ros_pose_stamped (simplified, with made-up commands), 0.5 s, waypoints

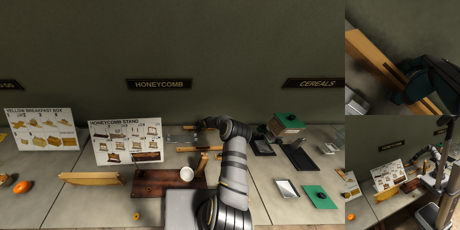R 638 -52 20, 0 2 -100, 100 0 0, 41, tips 13 13 105, 20 66 106, 5 66 106. Base. Head 0 45. Camera 22 159 784, 71 0 -71, 0 -100 0
pose: {position: {x: 0.6376, y: -0.0518, z: 0.0205}, orientation: {x: -0.708, y: -0.706, z: -0.007, w: 0.006}}
gripper: {position: 0.0406}
thumb: {thumb_x: 0.0128, thumb_y: 0.0129, thumb_z: 0.1046}
index: {index_x: 0.0199, index_y: 0.0663, index_z: 0.1056}
middle: {middle_x: 0.0049, middle_y: 0.0658, middle_z: 0.1057}
base: {forward: 0.0000, left: 0.0000, turn_left: 0.000}
head: {pan: -0.001, tilt: 0.785}

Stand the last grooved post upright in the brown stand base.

pose: {position: {x: 0.6375, y: -0.0521, z: 0.0203}, orientation: {x: -0.708, y: -0.706, z: -0.007, w: 0.006}}
gripper: {position: 0.0240}
thumb: {thumb_x: 0.0129, thumb_y: 0.0199, thumb_z: 0.1044}
index: {index_x: 0.0200, index_y: 0.0555, index_z: 0.1056}
middle: {middle_x: 0.0049, middle_y: 0.0579, middle_z: 0.1054}
base: {forward: -0.0010, left: 0.0005, turn_left: 0.000}
head: {pan: -0.002, tilt: 0.784}
